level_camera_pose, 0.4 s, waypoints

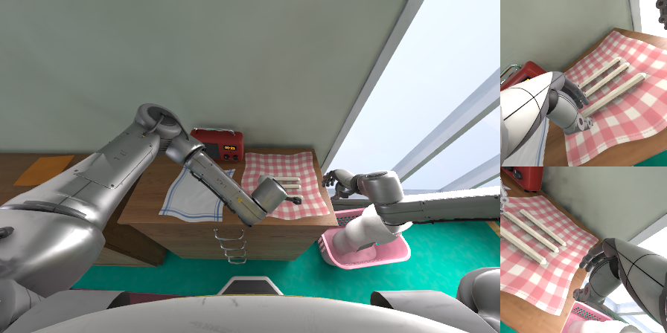R 319 590 351, -5 100 0, -10 0 99, 47, tips 13 19 134, 25 82 136, 6 83 135, -11 83 131. L 72 610 341, -1 100 1, -4 1 -100, 28, tips 15 -28 134, 25 -72 135, 6 -73 135, -12 -74 131. Base. Head 0 50. Camera 1529, 0 77 63, 100 0 0
R580647338495600500490500599047t500500500i500500500m500500500r500500500 L518653335499600501496501400028t500500500i500500500m500500500r500500500 B500500500 E500500

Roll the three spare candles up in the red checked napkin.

R566654332495600500503500600048i500499500 L502654332505600500497500400028r500501500
